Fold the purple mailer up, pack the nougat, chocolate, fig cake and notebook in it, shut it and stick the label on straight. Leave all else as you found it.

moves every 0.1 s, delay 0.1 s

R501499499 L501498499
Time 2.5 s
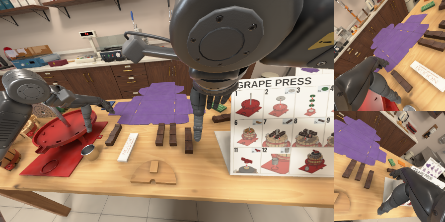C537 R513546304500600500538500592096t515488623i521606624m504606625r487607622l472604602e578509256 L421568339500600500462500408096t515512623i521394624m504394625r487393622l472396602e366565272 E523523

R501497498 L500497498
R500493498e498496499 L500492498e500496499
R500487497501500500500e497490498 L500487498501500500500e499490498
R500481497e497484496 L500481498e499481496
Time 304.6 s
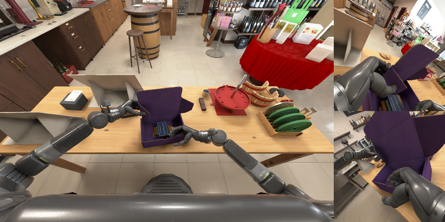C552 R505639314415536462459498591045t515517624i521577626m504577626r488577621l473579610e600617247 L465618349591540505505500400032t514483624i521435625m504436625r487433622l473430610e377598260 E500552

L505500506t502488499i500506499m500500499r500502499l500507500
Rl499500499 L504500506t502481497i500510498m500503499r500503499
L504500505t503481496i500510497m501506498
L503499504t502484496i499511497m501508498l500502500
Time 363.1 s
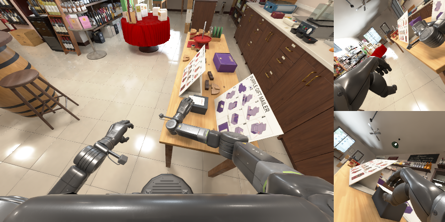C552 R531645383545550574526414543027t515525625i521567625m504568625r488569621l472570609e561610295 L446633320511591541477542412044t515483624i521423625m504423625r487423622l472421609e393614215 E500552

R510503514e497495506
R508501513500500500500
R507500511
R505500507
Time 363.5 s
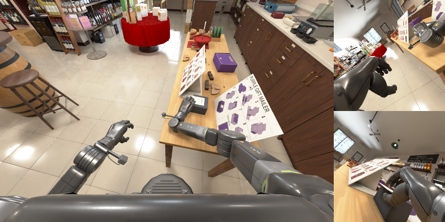C552 R534646389545550574525413543027t515525625i521567625m504568625r488569621l472570609e559608296 L446633320511591541477542412044t515483624i521423626m504423625r487423622l472421609e393614215 E500552

hold
R502500501
hold
hold
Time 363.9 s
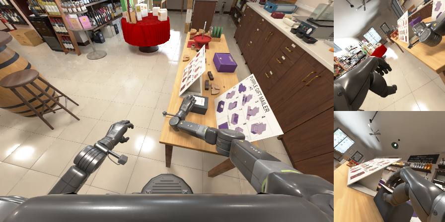C552 R535647390545550574526413543027t515525625i521567625m504568625r488569621l472570609e559608297 L446633320511591541477542412044t515483624i521423625m504423625r487423622l472421609e393614215 E500552

R500499500
hold
Rt500506500i500495500m500496500r500496500l500495500
hold
Rt500506500i500494500m500496500r500496500l500495500
Rt500505500i500495500m500496500r500496500l500494500
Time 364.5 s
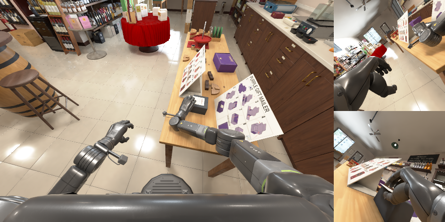C552 R535647390545550574526413543018t515530625i521563625m504565625r488565621l472566609e559608297 L446633320511591541477542412044t515483624i521423625m504423625r487423622l472421609e393614215 E500552

Rt500505500i500494500m500496500r500496500l500494500
Rt500505500i500494500m500495500r500495500l501494500
Rt500505500i500494500m500495500r500495500l501494500
Rt500505500i500494500m500495500r500495500l500494500
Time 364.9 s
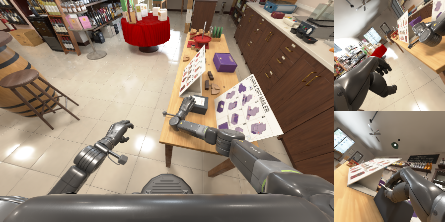C552 R535647390545550574526413543005t515537625i521555626m504559625r488559621l473558609e559608297 L446633320511591541477542412044t515483624i521423625m504423625r487423622l472421609e393614215 E500552

Rt500505500i500495500m500495500r500495500l500495500
Rt500505500i500499499m500495500r500495500
Rt500501500i500499499m500498500r500495500
Rt500506498i500494498m500499499r500498500l500496500
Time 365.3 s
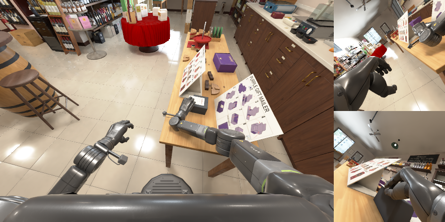C552 R535646390545550574525413543000t515539626i521553626m504555626r487554622l472553609e559608297 L446633320511591541477542412044t515483624i521423625m504423625r487423622l472421609e393614215 E500552

Rt501511496i500493498r500498499
Rt501515494i499492497m500498498r500498499
Rt501514495
Rr501497499
